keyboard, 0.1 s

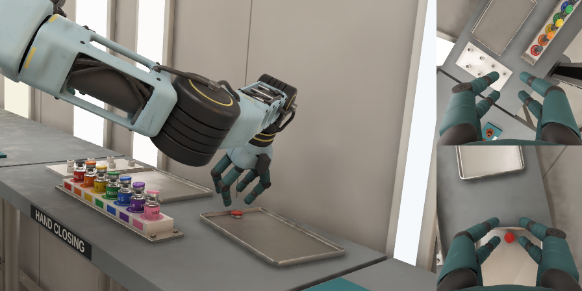R 52 283 1030, -22 90 38, 87 0 50, 30, tips 19 -23 131, 19 23 131, -19 23 131, -19 -24 131. L -334 127 1250, 25 97 -8, -26 -1 -96, 31, tips 19 24 131, 19 -24 131, -19 -24 131, -19 24 131. Base. Camera 332, 1 18 98, 100 -7 0

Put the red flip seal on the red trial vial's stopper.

R> f5 L> x1
